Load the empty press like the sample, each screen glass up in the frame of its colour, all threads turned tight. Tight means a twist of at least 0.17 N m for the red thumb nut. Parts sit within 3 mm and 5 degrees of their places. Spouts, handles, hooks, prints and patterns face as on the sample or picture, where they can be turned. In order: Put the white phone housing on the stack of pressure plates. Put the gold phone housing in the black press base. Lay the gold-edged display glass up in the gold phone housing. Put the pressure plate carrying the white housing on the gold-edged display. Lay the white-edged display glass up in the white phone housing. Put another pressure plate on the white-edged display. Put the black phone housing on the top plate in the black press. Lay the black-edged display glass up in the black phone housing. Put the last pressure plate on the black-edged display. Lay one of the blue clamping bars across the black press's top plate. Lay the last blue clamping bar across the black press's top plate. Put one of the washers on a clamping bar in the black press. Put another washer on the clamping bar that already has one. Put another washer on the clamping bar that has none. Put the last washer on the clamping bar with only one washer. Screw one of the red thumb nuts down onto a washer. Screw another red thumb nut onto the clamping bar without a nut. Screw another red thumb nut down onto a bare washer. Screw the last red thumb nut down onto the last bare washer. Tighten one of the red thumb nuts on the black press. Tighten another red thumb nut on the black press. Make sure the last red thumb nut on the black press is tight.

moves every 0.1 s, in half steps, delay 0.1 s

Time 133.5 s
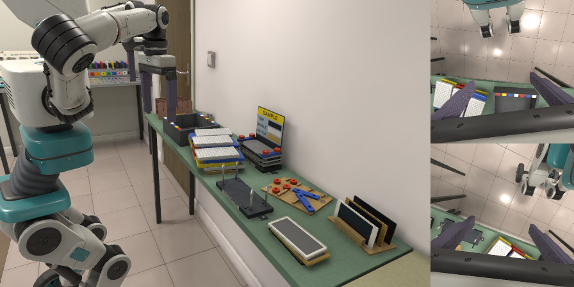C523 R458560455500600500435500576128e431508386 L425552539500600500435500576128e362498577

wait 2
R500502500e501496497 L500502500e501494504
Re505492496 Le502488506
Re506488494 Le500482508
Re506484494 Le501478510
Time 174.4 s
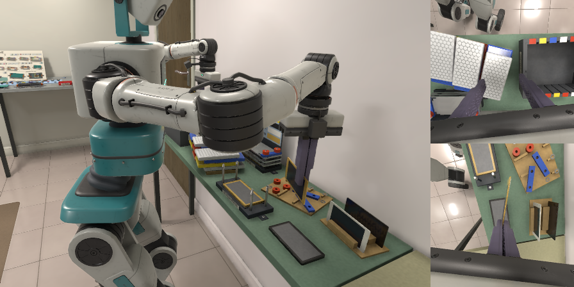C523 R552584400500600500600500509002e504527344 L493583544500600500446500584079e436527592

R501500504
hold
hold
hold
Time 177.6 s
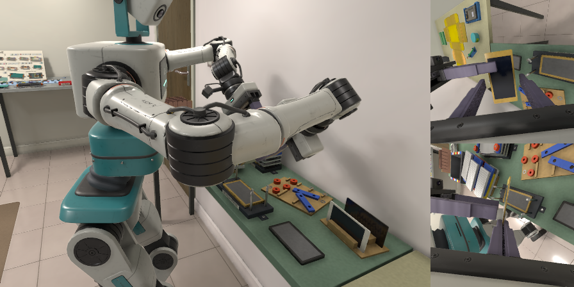C523 R528575419459570558540571442002e495535336 L534574426540571442459570558079e506519540

L506510492
hold
hold
L500500500500500500483
L500500500
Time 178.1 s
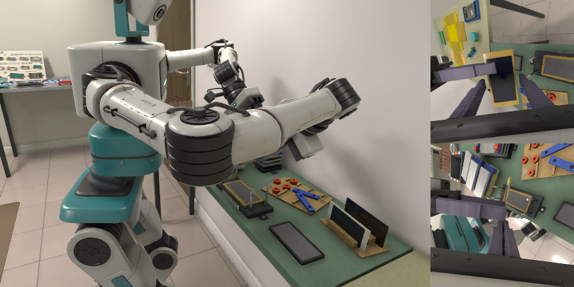C523 R528575419459570558540571442002e495535336 L535577425541571442459571558079e506520538

hold
hold
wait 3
L500498500500500500497
hold
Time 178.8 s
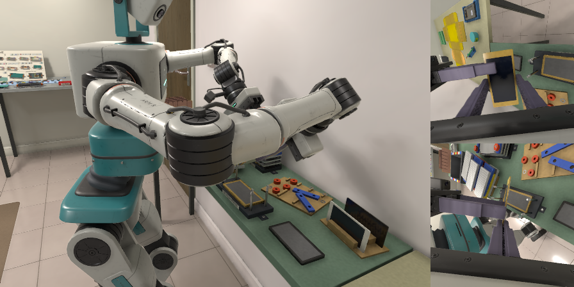C523 R528575419459570558540571442002e495535336 L535577425540571442459570558064e506520538

hold
R500500500500500500518
hold
hold
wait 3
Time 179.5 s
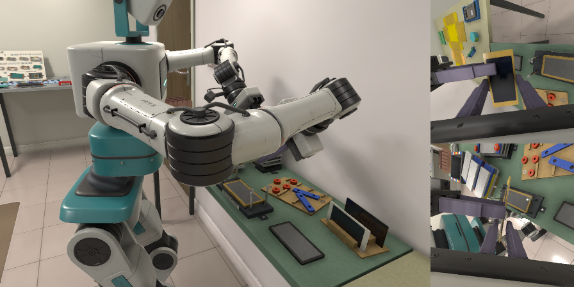C523 R528575419459570558540571442020e495535336 L535577425540571442459570558064e506520538

R503496495
R509484487
R517468474
R526456463
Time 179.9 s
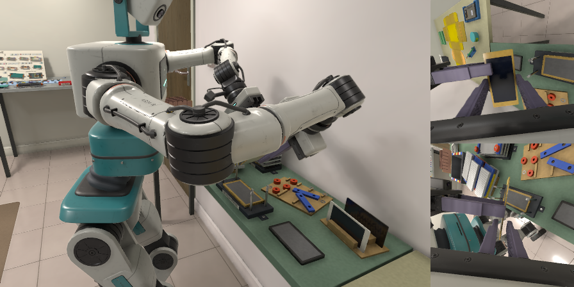C523 R530572417459570558540571442020e495534336 L535577425540571442459570558064e506520538

R514466450492500494500 L499502503504506499500
R482496436476500482500 L496506508513514496500e498476492
R453524422463500474500 L491510513525526492500
R437542411453500469500 L487516519536540489500
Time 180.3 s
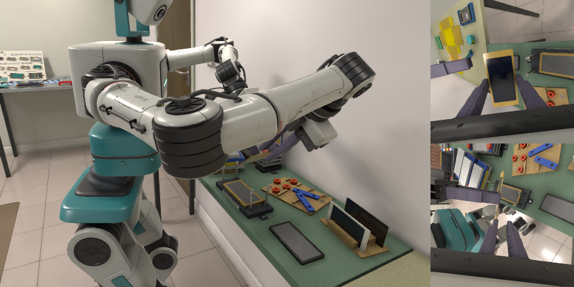C523 R529568405466580549546560435020e492531333 L534577426538574444465567566064e506518538

R432550408448498466500 L487520525542548487500
R429550407448498466500 L487518527543550489500
R434544416453500469500 L485518528541552491500
R447534430463500474500 L485518528540554494500
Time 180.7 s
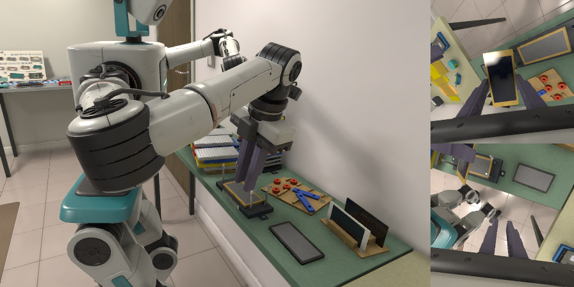C523 R515579384490598515557518420020e473529322 L531581431527587458498545589064e506511534

R466522456474498485500 L485518528539556496500
R484510482 L487516527535558498500
R496502495498500501500 L487518527534560500500e504498474
R500500500 L485518528532560503500
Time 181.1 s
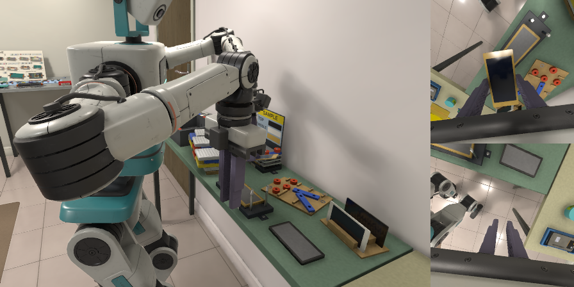C523 R509583376500600500558500418020e462530319 L528585437514596474538519591064e507510529

L485514528530560508500
L485514528528560510500
L487518527524558511500
L489524524520554511500
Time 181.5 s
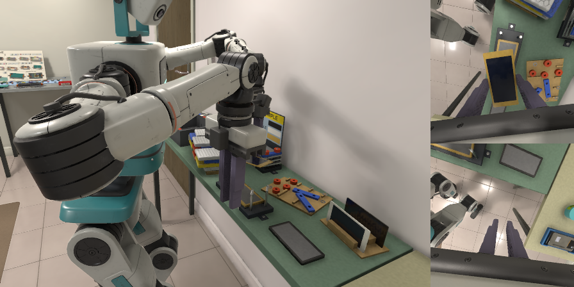C523 R509583376500600500558500418020e462530319 L525589443500600493574505567064e508512522

L491538519516542510500e506518471
R500500500 L495558512510526505500
L497574505505512503500
L501584502
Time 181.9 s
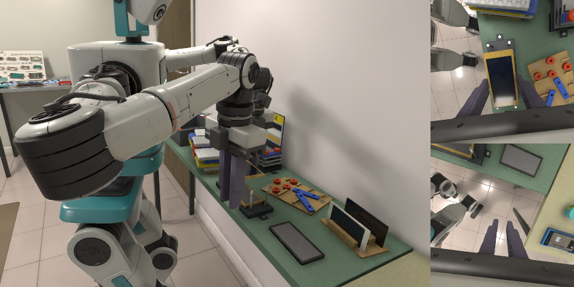C523 R509583376500600500558500418020e462530319 L523599446493600503589505545064e510517516

L502578499
L500560500
L500536500
hold
